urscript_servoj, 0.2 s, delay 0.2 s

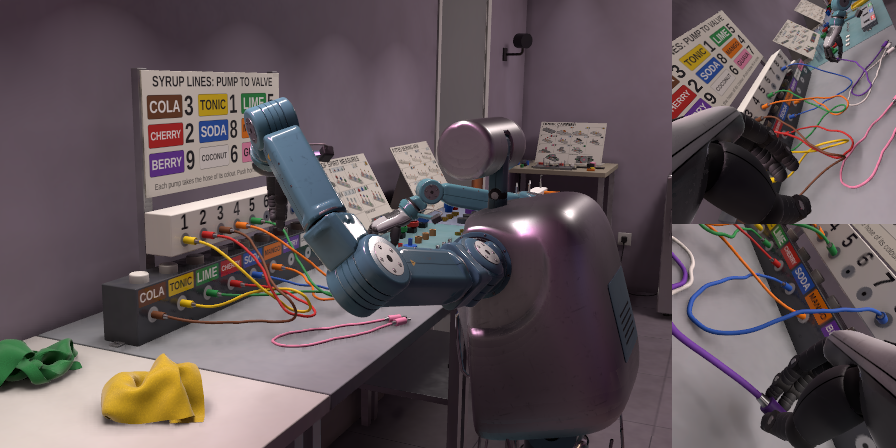R joints 87 82 -62 112 95 -52 -16, 549 -337 63, 22 2 -98, 72 67 17, 9, tips 15 34 124, 24 58 126, 7 58 125. L joints 146 81 -81 95 129 -94 -21, 423 369 288, 9 -17 -98, -58 79 -19, 25, tips 15 -27 124, 24 -67 126, 6 -67 125. Torso joints 153. Base. Camera -274 1506 520, 45 -87 -18, -89 -46 0
servoj([1.5268, 1.4255, -1.0782, 1.9634, 1.6604, -0.9142, -0.2791]) # right
rq_move(230) # right
set_thumb([0.015, 0.034, 0.124]) # right
set_index([0.024, 0.058, 0.126]) # right
set_middle([0.007, 0.058, 0.125]) # right
servoj([2.5558, 1.4114, -1.4218, 1.6566, 2.2600, -1.6445, -0.3636]) # left
rq_move(188) # left
set_thumb([0.015, -0.027, 0.124]) # left
set_index([0.024, -0.067, 0.126]) # left
set_middle([0.006, -0.067, 0.125]) # left
set_torso([0.153])
set_base([0.000, 0.000, 0.0000])

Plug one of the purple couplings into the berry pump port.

servoj([1.5260, 1.4150, -1.0804, 1.9516, 1.6580, -0.9172, -0.2817]) # right
rq_move(255) # right
set_thumb([0.019, 0.062, 0.112]) # right
set_index([0.021, 0.044, 0.120]) # right
set_middle([0.006, 0.045, 0.118]) # right
servoj([2.5498, 1.4048, -1.4265, 1.6488, 2.2575, -1.6401, -0.3694]) # left
rq_move(189) # left
set_thumb([0.015, -0.026, 0.125]) # left
set_index([0.023, -0.067, 0.126]) # left
set_middle([0.006, -0.066, 0.125]) # left
set_base([0.019, -0.001, 0.0023])
